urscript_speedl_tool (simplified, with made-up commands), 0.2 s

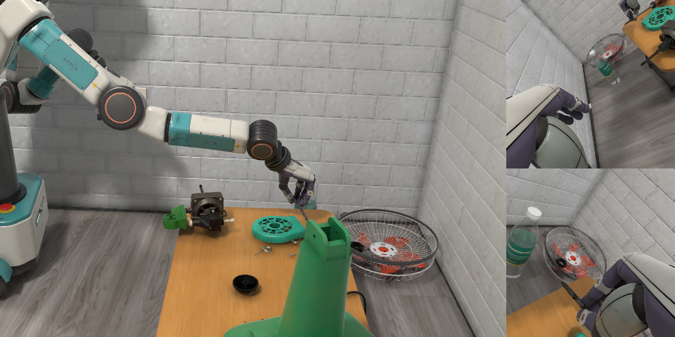R 131 628 1203, 3 100 6, 89 -5 45, 0, tips 17 41 120, 21 56 121, 5 55 123, -12 52 118, -28 53 106. L -350 493 1413, 0 100 0, -98 0 -21, 93, tips 15 10 122, 21 -103 119, 4 -105 123, -13 -106 119, -28 -101 98. Camera 951, 2 41 91, 100 -4 0

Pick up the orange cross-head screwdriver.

right: speedl(in_tool([-0.003, 0.001, -0.002, -0.01, 0.03, 0.00]), a=5)
right: rq_move(255)
right: set_thumb([0.000, 0.000, 0.000])
right: set_index([0.000, 0.000, 0.000])
right: set_middle([0.000, 0.000, 0.000])
right: set_ring([0.000, 0.000, 0.000])
right: set_little([0.000, 0.000, 0.000])
left: speedl(in_tool([0.000, 0.000, 0.000, 0.00, 0.00, 0.00]), a=5)
left: rq_move(0)
left: set_thumb([0.000, 0.000, 0.000])
left: set_index([0.000, 0.000, 0.000])
left: set_middle([0.000, 0.000, 0.000])
left: set_ring([0.000, 0.000, 0.000])
left: set_little([0.000, 0.000, 0.000])
